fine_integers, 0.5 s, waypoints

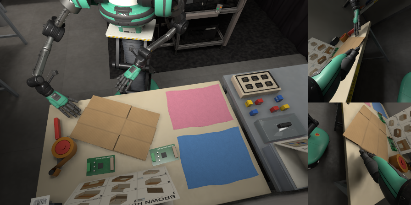R 463 -321 813, -5 -17 -98, 33 93 -18, 28, tips 56 104 74, 27 140 101, 4 153 102, -18 145 97, -39 121 88. L 256 24 828, 12 -8 -99, -78 61 -14, 28, tips 56 -104 74, 27 -144 97, 4 -151 106, -18 -145 98, -40 -121 88. Base. Camera 898 269 1711, -51 -7 -86, -14 99 0
46349,-32093,81313,-5227,-30630,2748,2809,5609,10378,7437,2658,14038,10086,408,15337,10160,-1763,14517,9710,-3945,12052,8831,25624,2380,82809,-13453,27553,-1908,2809,5587,-10406,7408,2700,-14364,9687,429,-15065,10563,-1766,-14477,9764,-3959,-12058,8822,0,0,0

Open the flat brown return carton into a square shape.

46373,-32080,81302,-5226,-30629,2745,2798,5612,10409,7457,2706,14312,9711,421,15351,10133,-1766,14519,9707,-3955,12237,8547,26807,-4456,77375,-14284,26837,-2465,2829,5533,-10342,7429,2678,-14344,9728,428,-15363,10135,-1730,-14424,9786,-4021,-12259,8535,-1,-3,1
